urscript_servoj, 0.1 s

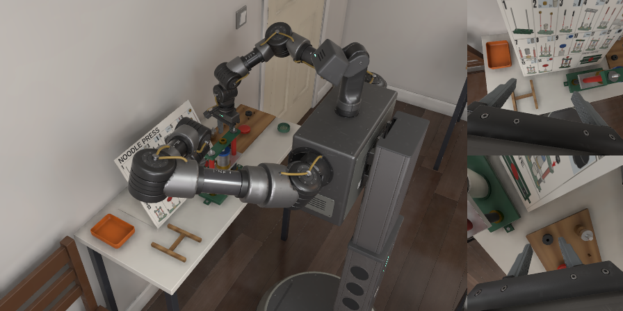R joints 100 17 -126 83 -58 14 -101, 583 -191 102, 0 0 -100, 98 -21 0, 52. L joints 115 46 -111 136 -64 -16 -25, 486 233 252, 45 -19 -87, -39 -92 0, 110. Torso joints 744. Base. Camera -260 1092 1322, 40 -64 -66, -85 -53 -1
servoj([1.7502, 0.2881, -2.1960, 1.4533, -1.0189, 0.2378, -1.7584]) # right
rq_move(134) # right
servoj([2.0077, 0.8034, -1.9368, 2.3788, -1.1129, -0.2869, -0.4361]) # left
rq_move(1) # left
set_torso([0.744])
set_base([0.000, 0.000, 0.0000])

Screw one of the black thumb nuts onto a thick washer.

servoj([1.6957, 0.3214, -2.2096, 1.4321, -0.9920, 0.1998, -1.8905]) # right
servoj([2.0099, 0.8054, -1.9364, 2.3798, -1.1136, -0.2845, -0.4363]) # left
set_torso([0.743])
set_base([0.000, 0.000, 0.0001])
